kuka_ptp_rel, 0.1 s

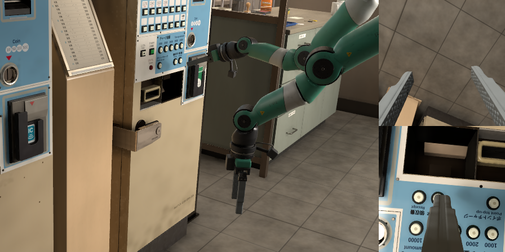R joints 39 28 70 10 -33 -11, 505 -574 410, 77 -49 -41, 54 84 0, 0. L joints -18 43 12 0 -55 18, 389 76 161, 0 0 -100, 0 100 0, 80. Torso joints 237. Base. Camera 624 1404 804, -6 -95 -31, -100 4 7

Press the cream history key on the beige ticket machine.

R: PTP_REL {A1 0.08, A2 0.05, A3 -0.05, A4 0.12, A5 -0.02, A6 -0.14}
L: PTP_REL {A1 0.00, A2 0.59, A3 -1.41, A4 0.00, A5 0.80, A6 0.00}
